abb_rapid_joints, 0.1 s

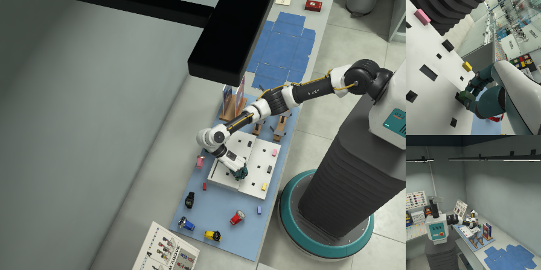R joints 22 45 73 93 -107 -113, 409 -395 89, 20 27 -94, -33 92 20, 9, tips 15 33 124, 24 57 126, 6 58 125, -10 43 56, -22 42 51. Torso joints 450. Base. Camera 870 -94 1397, -34 -36 -87, -63 77 -7
MoveAbsJ [21.9,45.0,73.4,93.3,-107.5,-112.7], vmax, fine, tool0;
g_MoveTo 9.2;
Set_thumb [14.8,33.2,124.2];
Set_index [24.3,56.7,125.5];
Set_middle [5.8,58.1,125.4];
Set_ring [-10.2,42.6,55.7];
Set_little [-22.1,42.0,50.7];
Set_torso [450.3];
Set_base [0.0,0.0,0.0];

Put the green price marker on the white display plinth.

MoveAbsJ [22.0,44.6,72.7,92.8,-107.5,-113.3], vmax, fine, tool0;
g_MoveTo 0.0;
Set_thumb [16.7,46.5,120.4];
Set_index [22.8,49.0,123.6];
Set_middle [5.5,51.5,122.5];
Set_ring [-10.5,42.0,56.0];
Set_little [-21.7,42.0,50.7];
